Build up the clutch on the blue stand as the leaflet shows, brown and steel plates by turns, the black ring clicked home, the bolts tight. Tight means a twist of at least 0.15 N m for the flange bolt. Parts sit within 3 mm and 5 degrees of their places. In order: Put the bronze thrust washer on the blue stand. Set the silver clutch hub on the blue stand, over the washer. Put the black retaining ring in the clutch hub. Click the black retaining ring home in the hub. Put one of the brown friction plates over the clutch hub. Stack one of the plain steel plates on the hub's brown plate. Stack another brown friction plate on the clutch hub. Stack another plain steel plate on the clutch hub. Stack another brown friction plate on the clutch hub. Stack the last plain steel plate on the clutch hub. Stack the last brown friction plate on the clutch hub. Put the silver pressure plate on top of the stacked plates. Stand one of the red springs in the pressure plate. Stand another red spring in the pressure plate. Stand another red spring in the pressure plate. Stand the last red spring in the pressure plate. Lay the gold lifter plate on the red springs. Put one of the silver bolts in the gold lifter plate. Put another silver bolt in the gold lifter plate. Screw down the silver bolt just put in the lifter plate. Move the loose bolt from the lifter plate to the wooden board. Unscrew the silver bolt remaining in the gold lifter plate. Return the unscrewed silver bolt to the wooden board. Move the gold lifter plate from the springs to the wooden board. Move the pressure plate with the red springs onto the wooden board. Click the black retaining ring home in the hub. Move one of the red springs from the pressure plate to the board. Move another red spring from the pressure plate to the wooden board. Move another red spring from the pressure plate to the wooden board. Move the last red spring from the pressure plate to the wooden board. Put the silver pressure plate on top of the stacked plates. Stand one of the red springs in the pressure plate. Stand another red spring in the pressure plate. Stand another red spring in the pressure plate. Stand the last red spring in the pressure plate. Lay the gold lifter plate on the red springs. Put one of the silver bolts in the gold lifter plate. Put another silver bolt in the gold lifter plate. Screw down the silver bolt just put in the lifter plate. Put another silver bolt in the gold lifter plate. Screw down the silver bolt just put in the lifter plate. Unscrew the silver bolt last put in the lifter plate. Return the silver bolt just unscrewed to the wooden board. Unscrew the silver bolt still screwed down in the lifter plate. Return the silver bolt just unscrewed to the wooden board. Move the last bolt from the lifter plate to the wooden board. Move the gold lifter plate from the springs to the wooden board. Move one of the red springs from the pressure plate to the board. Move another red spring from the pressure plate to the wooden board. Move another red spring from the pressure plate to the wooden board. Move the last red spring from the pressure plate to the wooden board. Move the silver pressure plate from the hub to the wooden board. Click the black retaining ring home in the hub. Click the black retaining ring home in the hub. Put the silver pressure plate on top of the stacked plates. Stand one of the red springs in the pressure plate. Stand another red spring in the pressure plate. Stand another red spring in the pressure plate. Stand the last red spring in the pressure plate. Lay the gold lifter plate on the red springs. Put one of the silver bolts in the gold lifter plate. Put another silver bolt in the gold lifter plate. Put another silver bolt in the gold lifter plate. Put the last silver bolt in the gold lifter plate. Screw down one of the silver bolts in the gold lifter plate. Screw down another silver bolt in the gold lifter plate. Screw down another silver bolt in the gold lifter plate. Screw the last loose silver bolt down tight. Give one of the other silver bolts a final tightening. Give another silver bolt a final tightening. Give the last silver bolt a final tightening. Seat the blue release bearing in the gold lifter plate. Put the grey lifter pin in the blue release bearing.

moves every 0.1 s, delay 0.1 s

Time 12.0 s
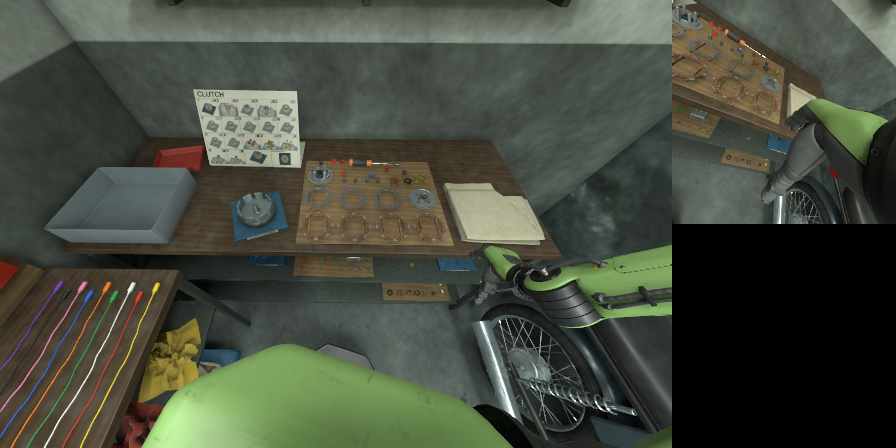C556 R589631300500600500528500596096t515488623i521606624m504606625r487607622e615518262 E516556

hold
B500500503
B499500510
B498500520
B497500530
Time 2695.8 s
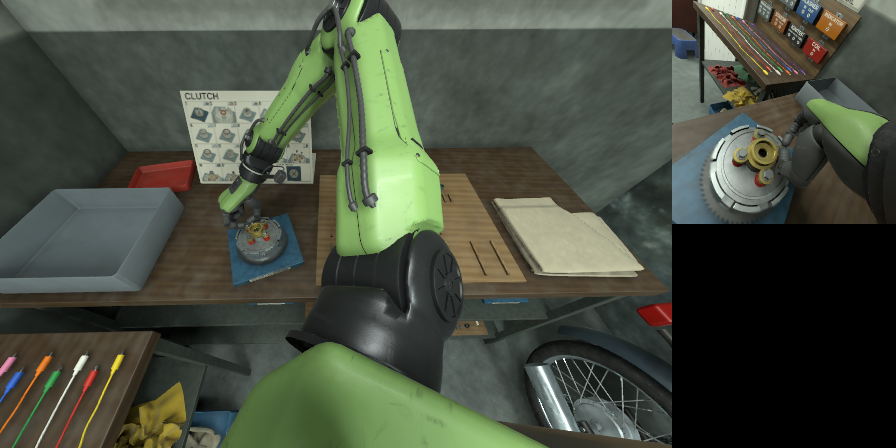C552 R443620341500599490414495450000t516535607i518555609m506545563r490543555e512522351 E434552

Rt500495501i499505500
Rt500496500i499507500m500499503r500499503
Rt501500500i499504499m500500506r500499505
Ri500502499m500498507r500499505
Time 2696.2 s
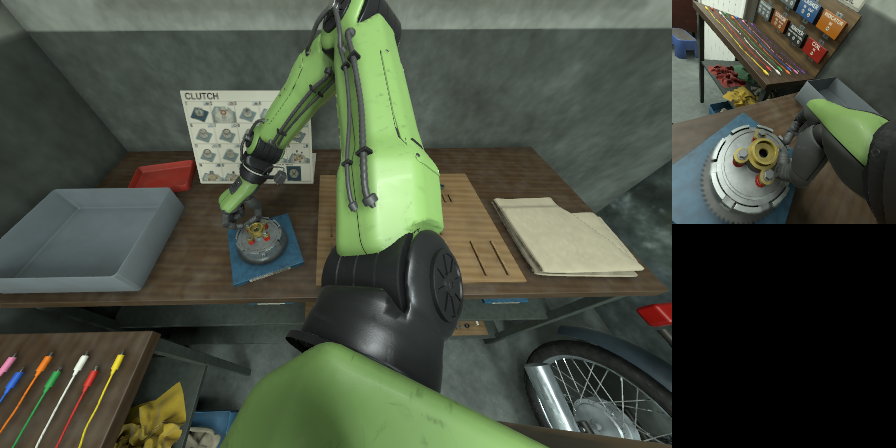C552 R443620340500599490414495450007t516530607i518560609m506544564r490543556e512522351 E434552

Rm500500506r500499505
Rm500500505r500499505
Rr500499504
Rm500500502r500499503
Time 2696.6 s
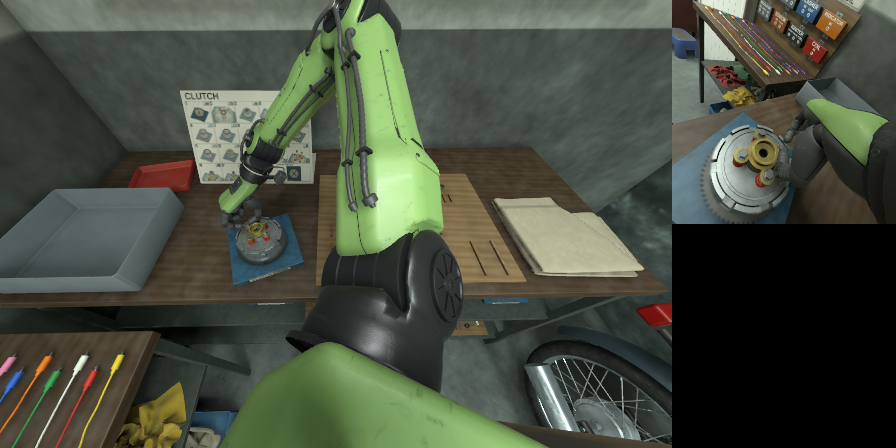C552 R443620340500599490414495450006t517532607i518562608m506543572r490541563e512522351 E434552

Rm500500502
Rm500500501
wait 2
R500500500503495501500
R500500500505490501500
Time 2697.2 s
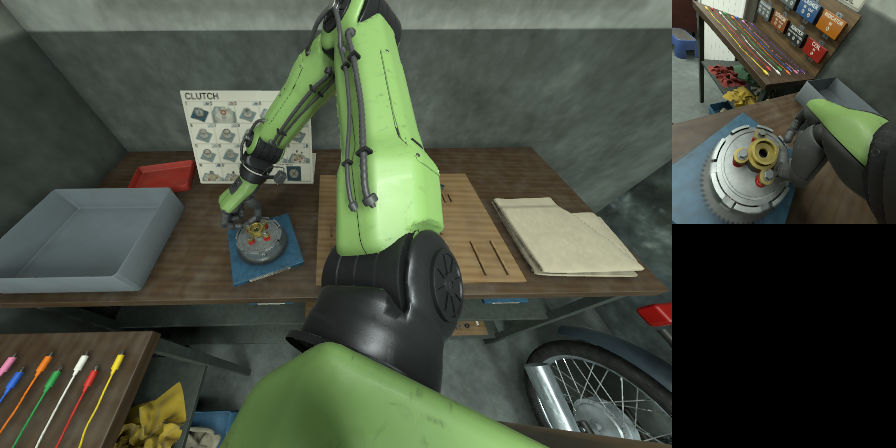C552 R443620340500599490414495450005t517532607i518562608m506543574r490540566e512522351 E434552

R500499499505488501500
R500499499505488501500
R500500499505488501500
R500500499504489500500
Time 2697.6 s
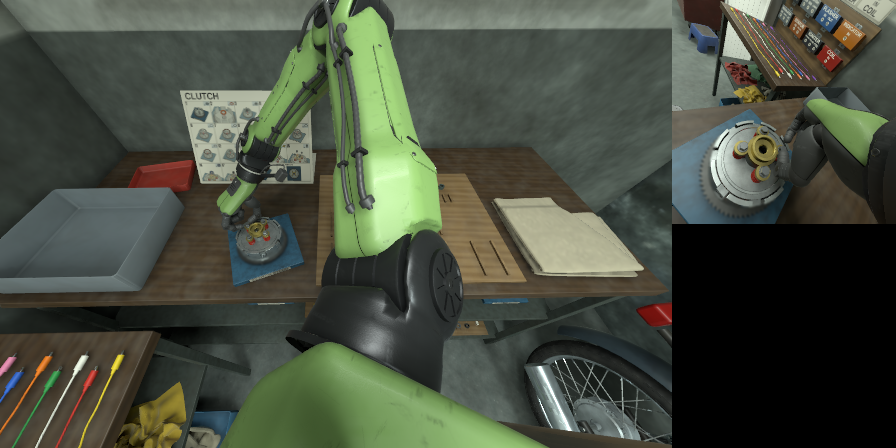C552 R443620341500600497423498436005t517532607i518562608m506543574r490540566e508520350 E434552

R500500499503493500500
R499500500501498500500
R500500500
hold
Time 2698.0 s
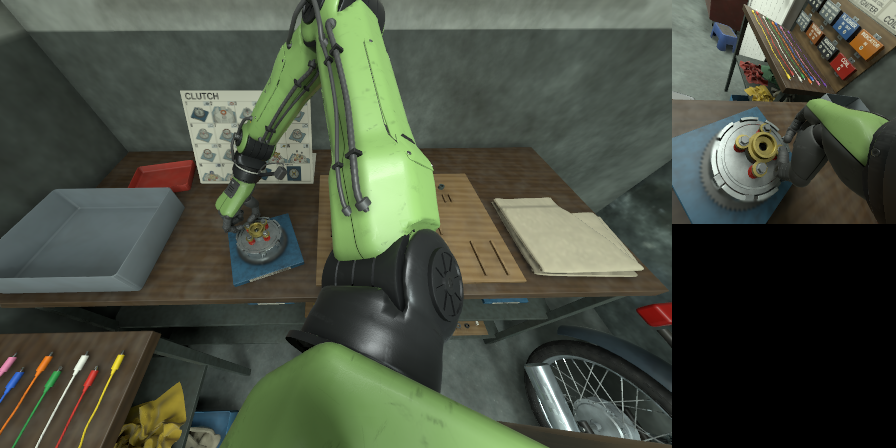C552 R443620341499600501430501428005t517532607i518562608m506543574r490540566e506519349 E434552

hold
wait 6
R500500499t501504500i501495500
Rt501505500i501494500
hold
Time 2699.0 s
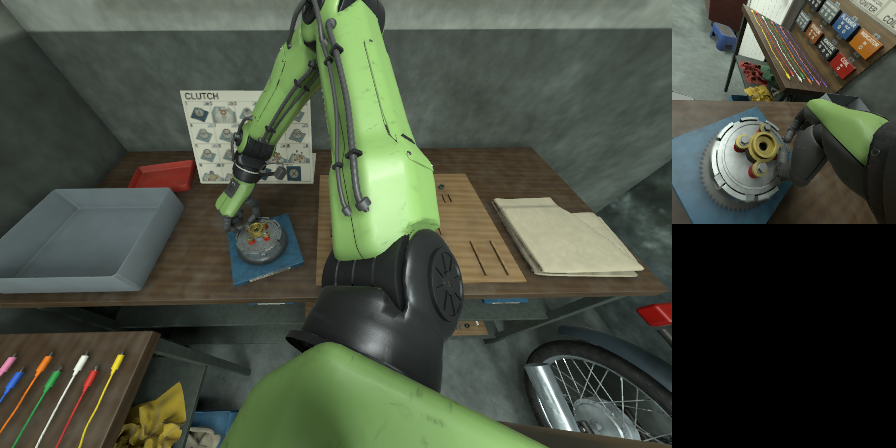C552 R443620340500600501430501429004t517533607i518561608m506543574r490540566e506519349 E434552

Rt500498499i500494499
Ri500494499
Rt501502497i501496497
Rt501512493i502489492m500500497r500500498
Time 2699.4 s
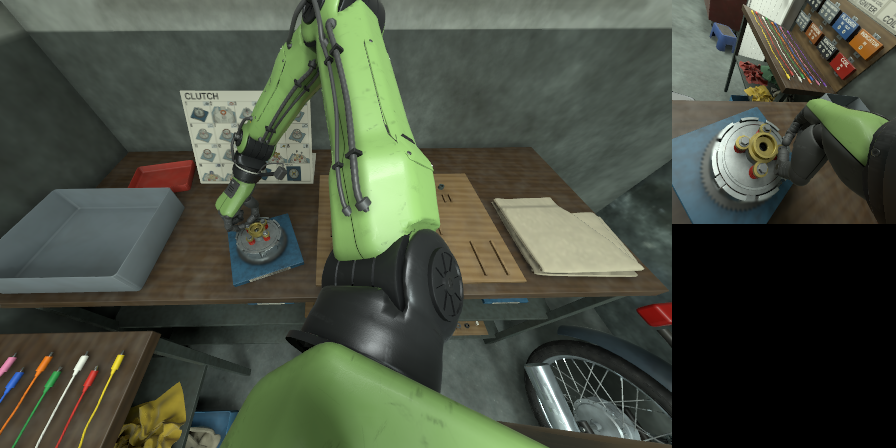C552 R443620340500600501430500429000t517533606i519555608m506543574r490540566e506519349 E434552

Rt502521488i504483486r500500497
Rt502521487i503481485m500500497
Rt502523486i503479484m500500497r500500497
Rm500500497r500500497
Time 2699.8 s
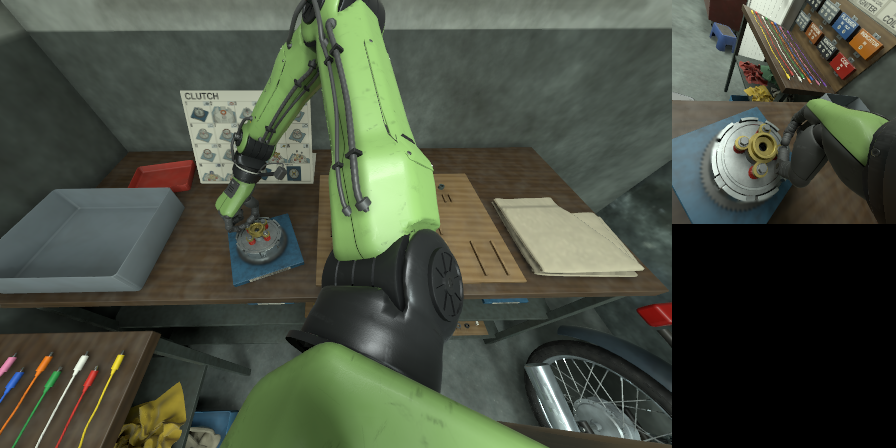C552 R443620340500600501430500429000t517535606i520555608m506543571r490540563e506519349 E434552

Rm500500497
Rt504523485m500500497r500501497
hold
Rm500500497r500501497
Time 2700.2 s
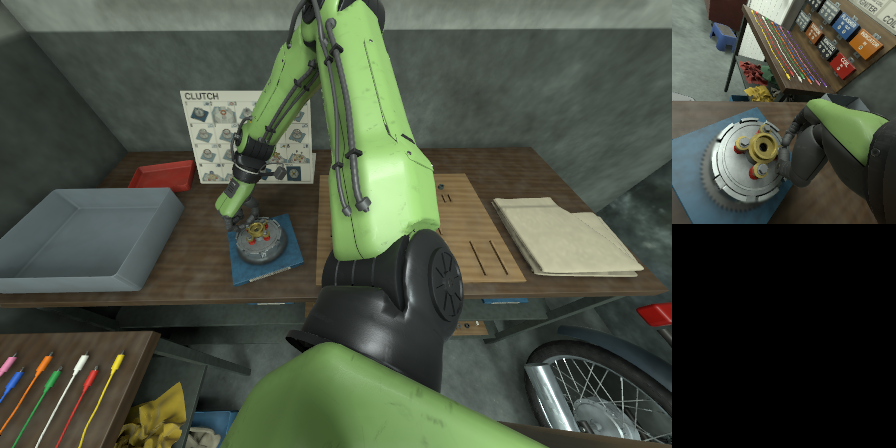C552 R443620340500600501430501429000t517535607i519555609m507543567r490541560e505518349 E434552

hold
hold
Rm500501498r500501499
hold
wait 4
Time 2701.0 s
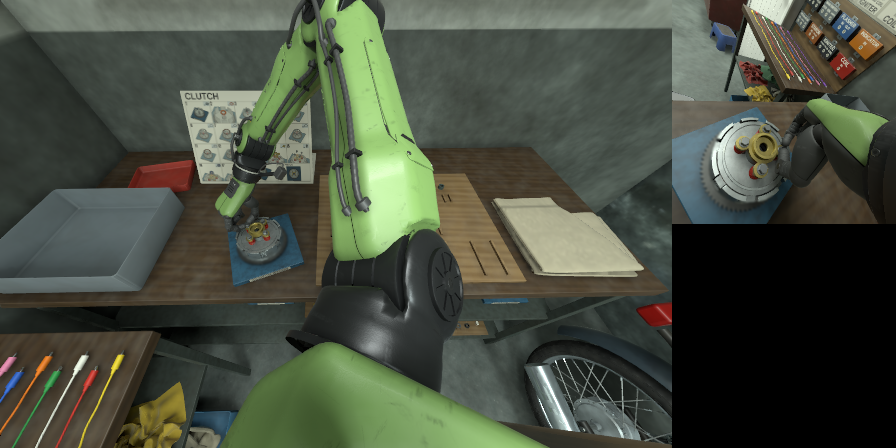C552 R443620340500600501430501429000t517535607i519555609m507544563r490542556e505518349 E434552

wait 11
R499501500500502499500
R499501500499504499500
R500500500498504500500
R500500501498504501500
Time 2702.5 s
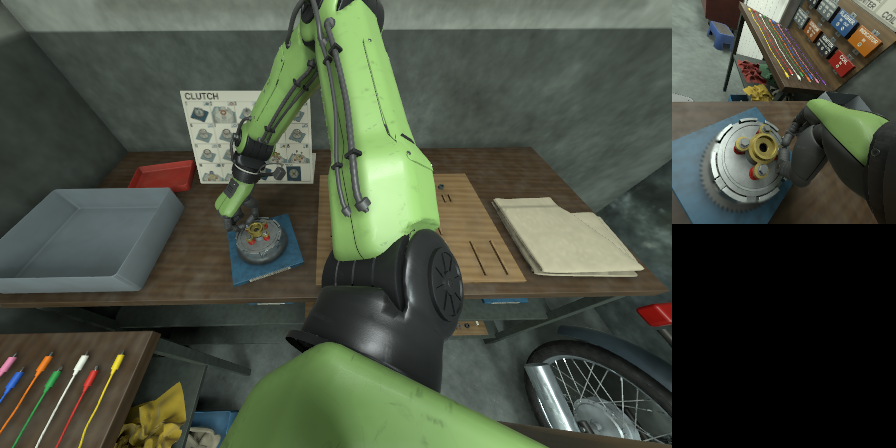C552 R443620340501600501428501431000t517535607i519555609m507544563r490542556e505518349 E434552

R500501501498505500500
R500501500498505500500
R500501500498504500500
R500501501498504500500
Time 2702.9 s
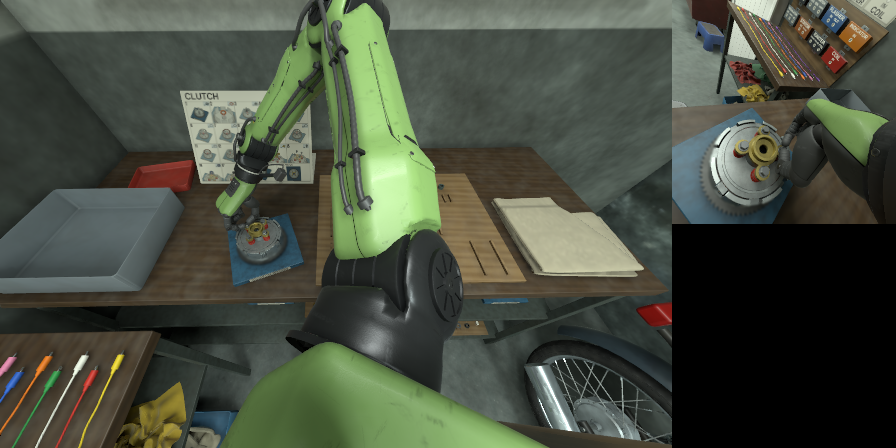C552 R443620341500600498423499436000t516535607i519555609m507544563r490542556e508520349 E434552

R500501500498505500500
R500501500498505500500
hold
hold
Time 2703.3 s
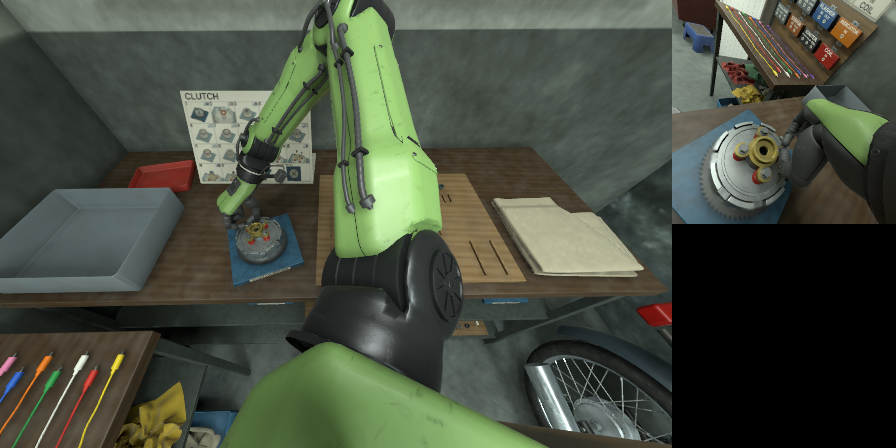C552 R443620341500600495419497441000t516535607i519555609m507544563r490542556e509521350 E434552

hold
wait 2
R499500500499502500500
R499500500499503499500
R499500500499503500500
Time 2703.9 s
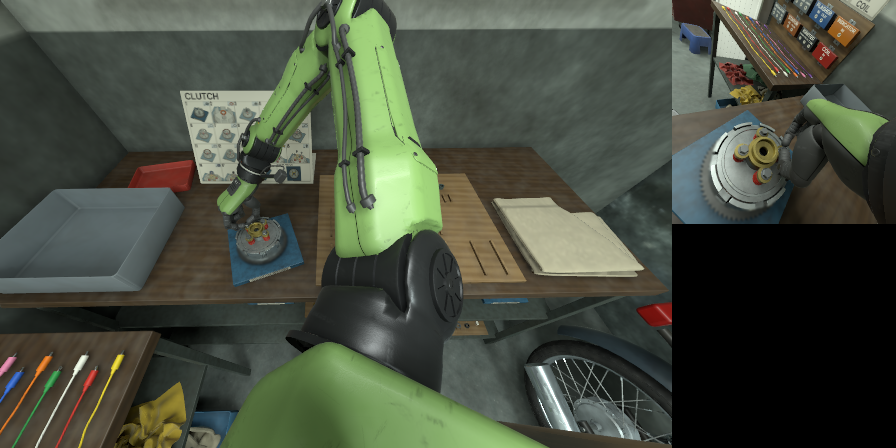C552 R443620340500600494418497443000t516535607i519555609m507544563r490542556e510521350 E434552

R499500500498503500500t506523484r500501499
R500500501498503500500
R499500501499503500500
R499500500499504500500
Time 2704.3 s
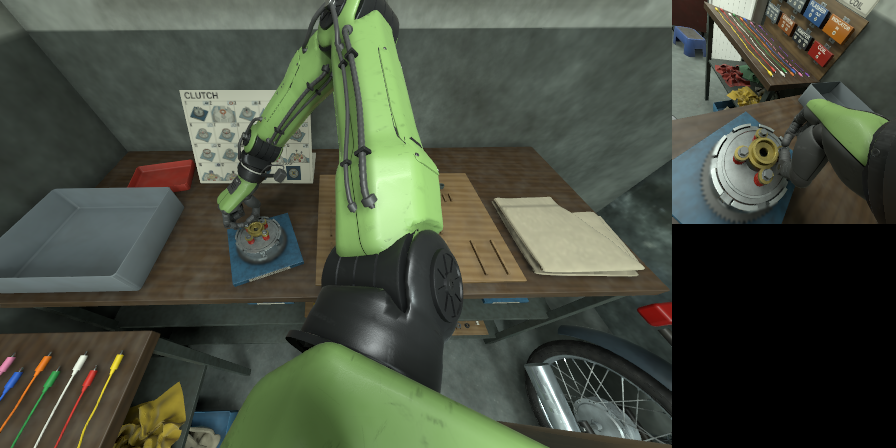C552 R443619340500600492416495446000t516535607i519555609m507544563r490543556e511521350 E434552

R500500500499504499500
hold
R499501500500501500500
hold
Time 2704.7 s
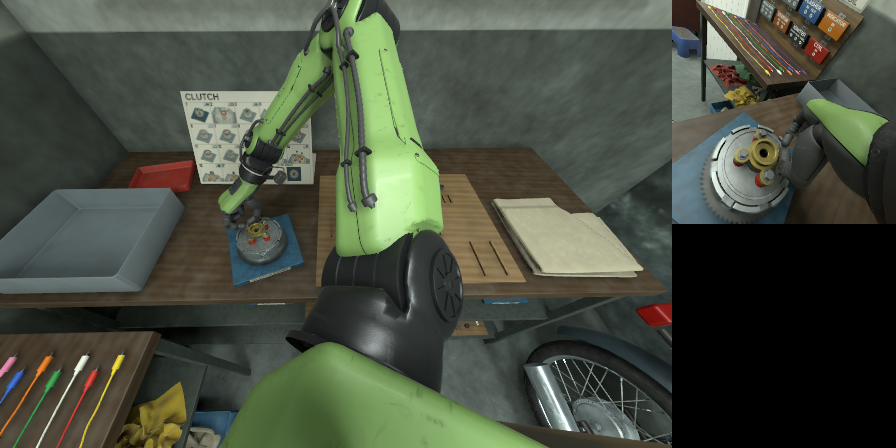C552 R443620340501600491414496449000t515535607i519555609m507544563r490543555e511522350 E434552

hold
hold
Rt506518489i504483488
Rt502507497i501494497
Rt500499500i500501500
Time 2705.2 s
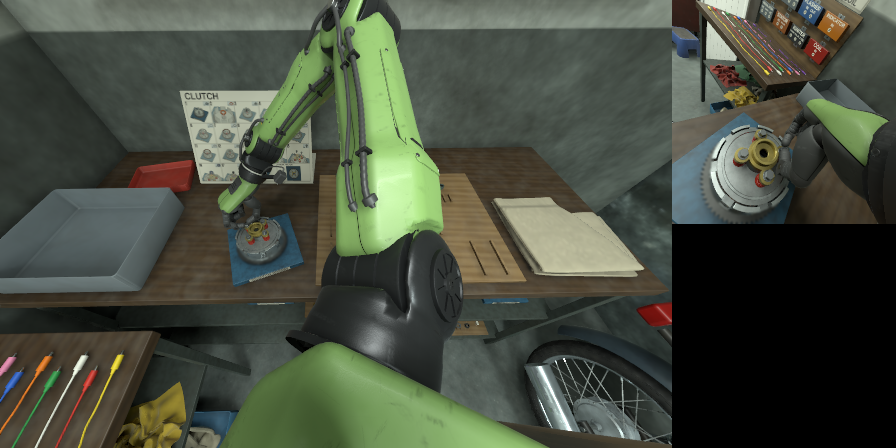C552 R443620340500600491414495449000t515535607i519555609m507544563r490543555e511522351 E434552

Rt500498500i500502500
Rt500496500i500504500
R500500500t500495500i500505500
Rt501497500i499506499m500499505r500498504
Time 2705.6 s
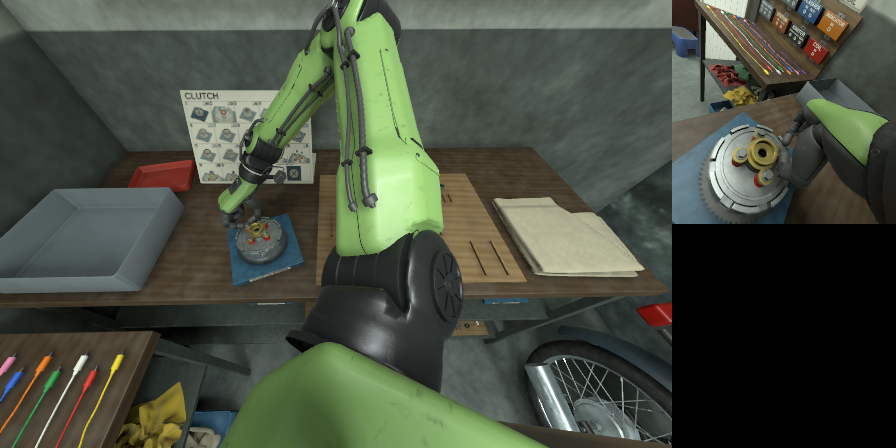C552 R443620340500600491414495449004t515532607i519557609m507544563r490543555e512522350 E434552

Rt501501500i499504499m500500506r500497506
Rt501503500i499502499m500501507r500498507
Rt501502500m500500506r500499506
Rm500499505r500500505
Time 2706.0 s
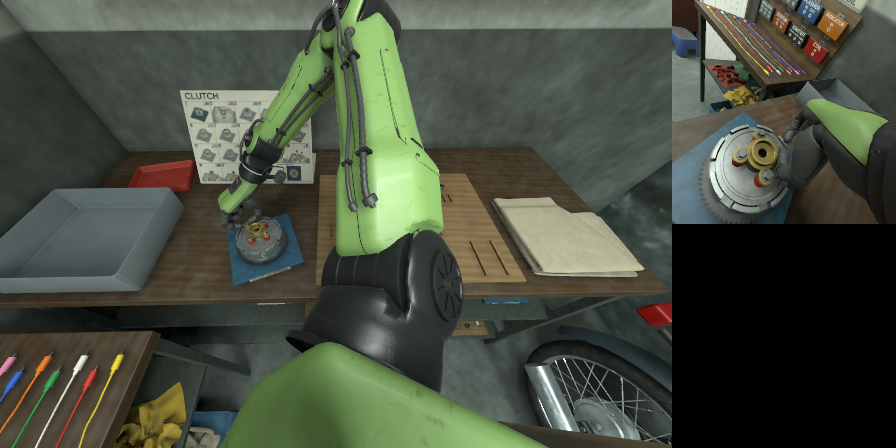C552 R443620341500600491414495449007t516532607i518562608m507545570r490541562e512522350 E434552

hold
hold
hold
R500497500
R500491500e500492500
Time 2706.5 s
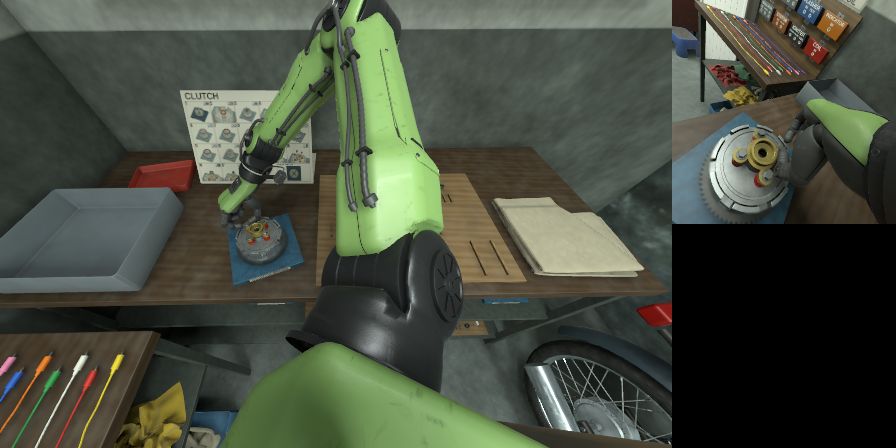C552 R443620341500600490414495449006t517532607i518562608m507543574r490541566e512522350 E434552

R500483499e500484500
R500477499e500479500
R501474499e500477500
R501475500e500477500
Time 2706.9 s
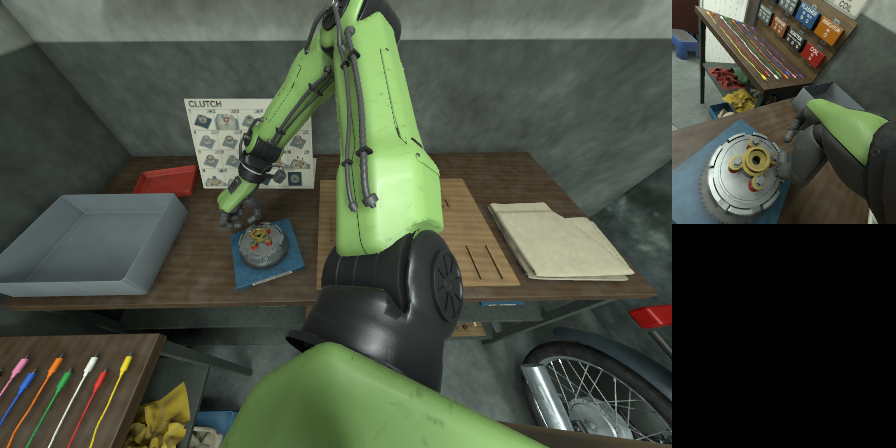C552 R443619340500600490414495449006t517532607i518562608m507543574r490541566e512523350 E434552

R501479500e500479500
R501487500e500485501
hold
hold
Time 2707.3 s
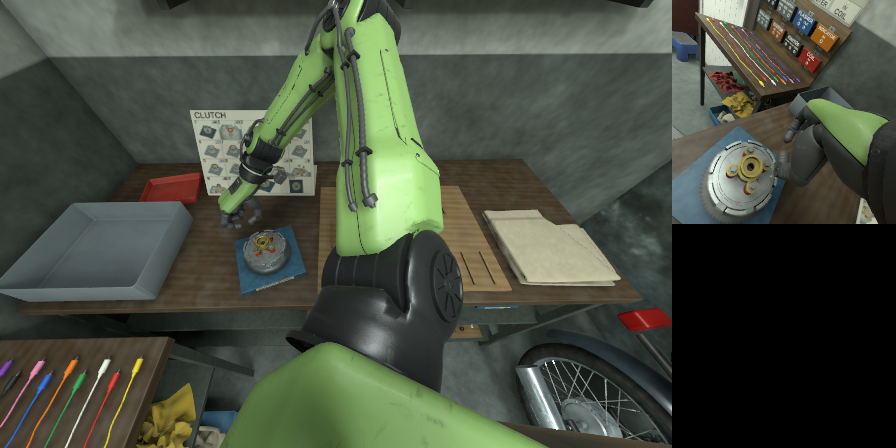C552 R443620341500600491414495449006t517532607i518562608m507543574r490541566e512522351 E434552

hold
hold
hold
R499504497501504500500
R499509494501508500500
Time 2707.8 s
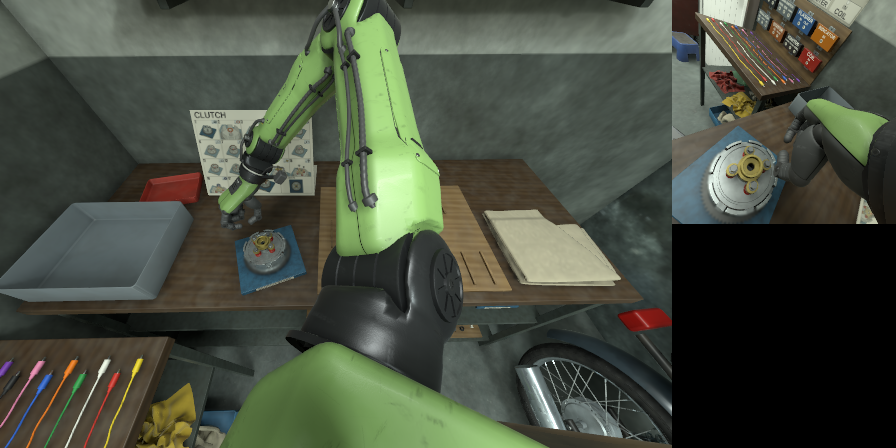C552 R443620340500600491414495449006t517532607i518562608m507543574r490541566e512522350 E434552

R499514491502512500500
R500516490503515501500
R502516489504516501500
R505514488504517501500
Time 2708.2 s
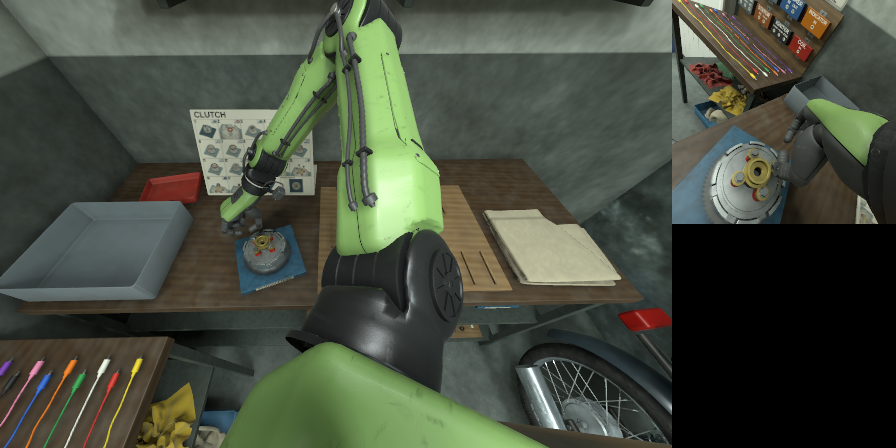C552 R443625337498600494407496464006t517532607i518562608m507543574r490541566e513524351 E434552

R507512489504516501500
R507509491503513501500
R506505493502510501500
R504503495502508501500
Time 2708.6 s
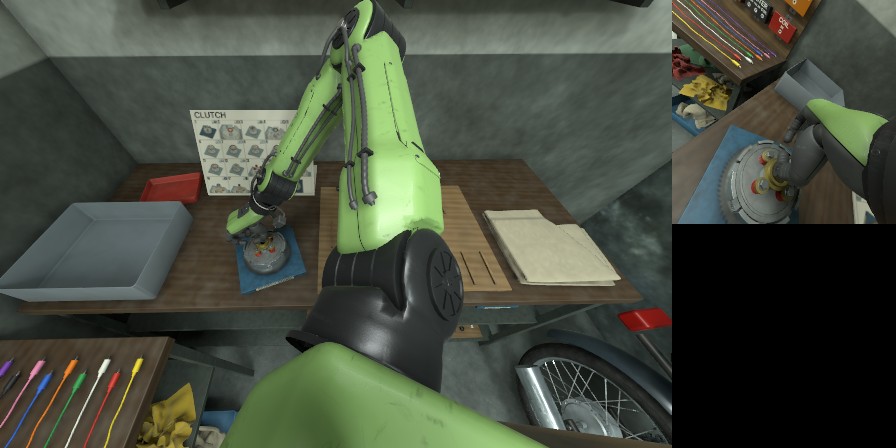C552 R445631333496600500401496486006t517532607i518562608m507543574r490541566e515528353 E434552

R503502497501505500500
R502502498501503500500
hold
R500500500500500500500
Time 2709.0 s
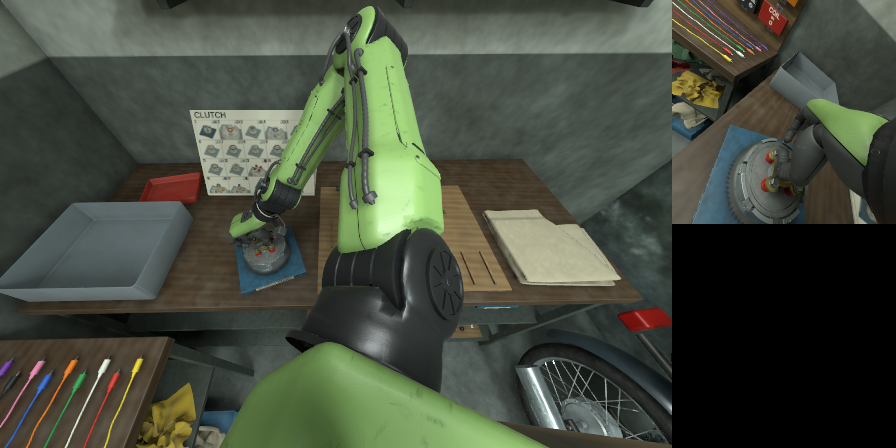C552 R447632332496600502400496495006t517532607i518562608m507543574r490541566e516529353 E434552

hold
hold
hold
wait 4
R500501499499500498500
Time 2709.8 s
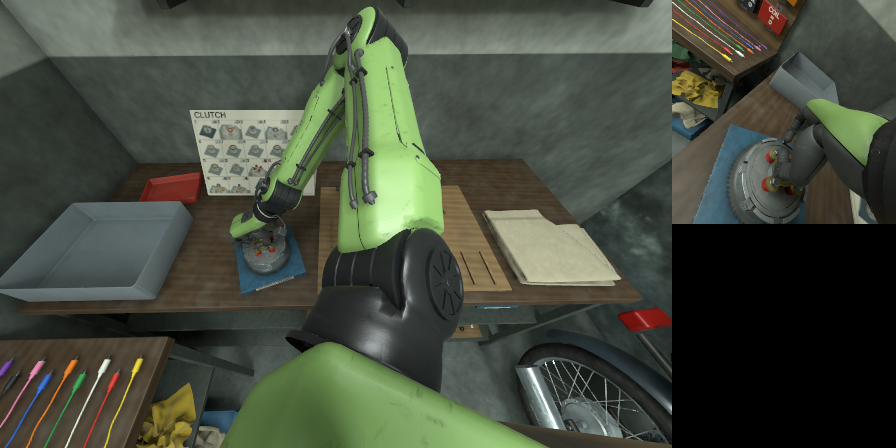C552 R447632332496600502400496495006t517532607i518562608m507543574r490541566e516529353 E434552

R500503499498500496500
R500504499499500495500
R499504499499500495500
R500504500500500496500
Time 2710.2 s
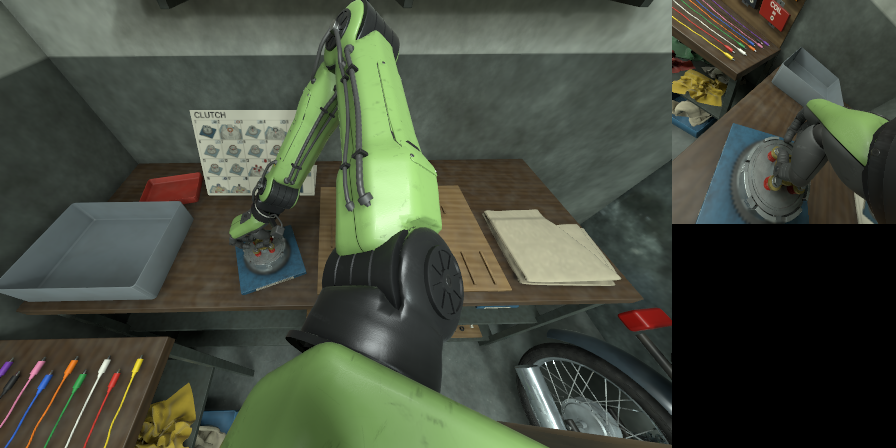C552 R447633331500600500400500495006t517532607i518562608m507543574r490541566e512527352 E434552

R500504500500500496500
R500504500500500496500
R499503499501500497500
R499502499501500498500
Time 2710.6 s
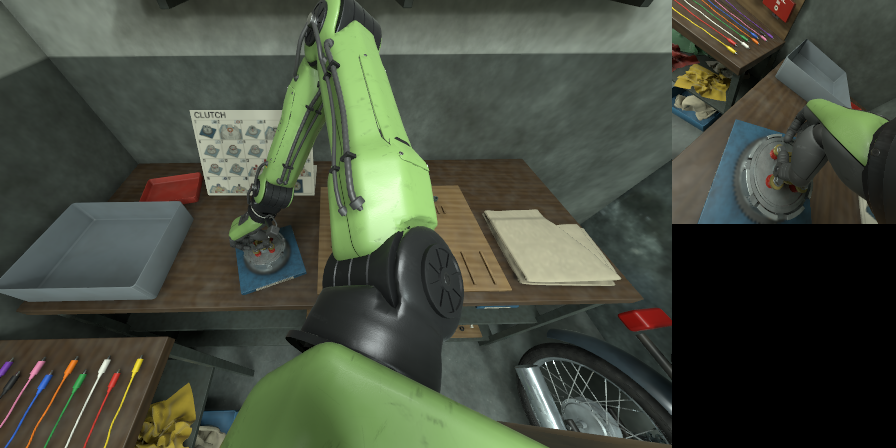C552 R447635331507600500400507495006t517532607i518562608m507543574r490541566e505524351 E434552

hold
hold
hold
hold
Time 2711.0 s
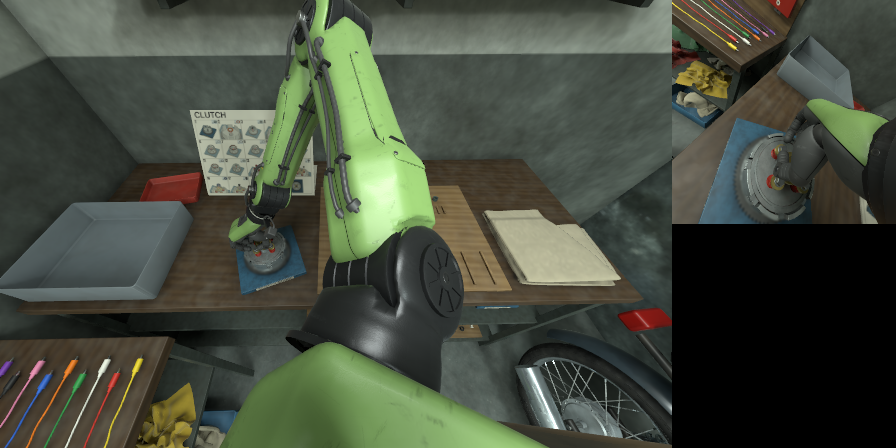C552 R447635331508600501400509495006t517532607i518562608m507543574r490541566e502523350 E434552

Rt501504500i501496500
Ri501495500
Rt500504500i500495500
Ri500495500
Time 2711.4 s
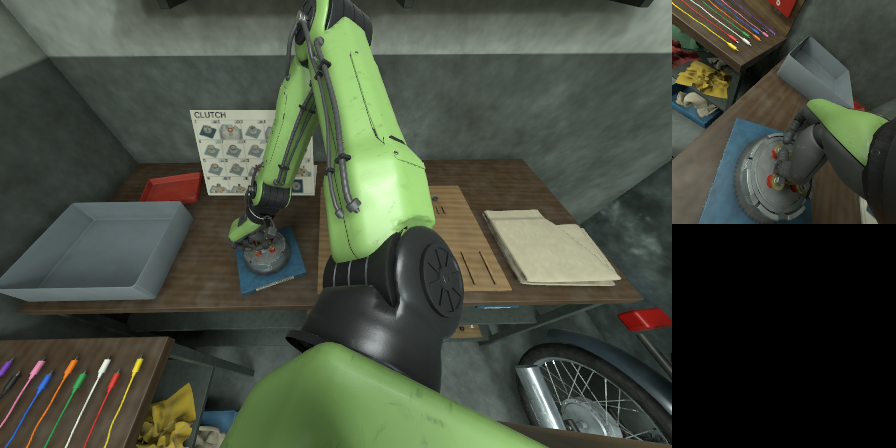C552 R447635331508600501400508495001t518535607i519558608m507543574r490541566e502523350 E434552

Rt500497499i501495500
Ri500497499
Rt501507495i501493495m500500499r500500499
Rt502516491i503486489m500500497r500500497
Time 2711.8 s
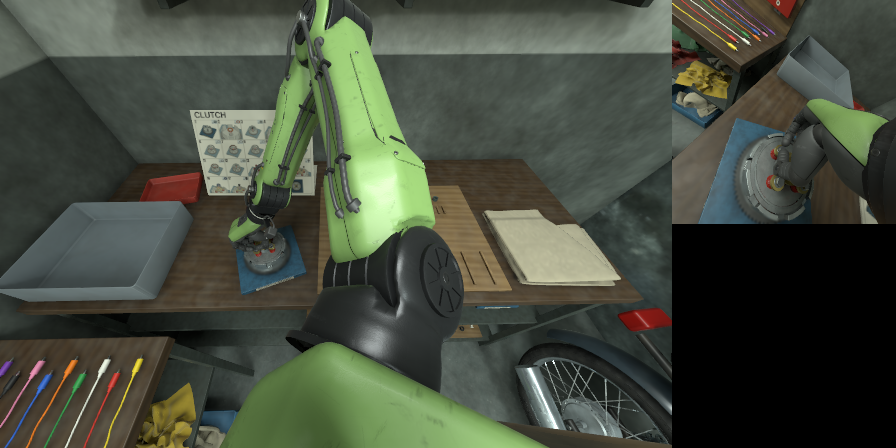C552 R447635331508600501400508495001t518533606i519555608m507543574r490541566e502523350 E434552

Rt503523487i505481485
Ri505480484m500500497r500500497
Rt502522486i505479484m500500497r500500497
Rm500500497
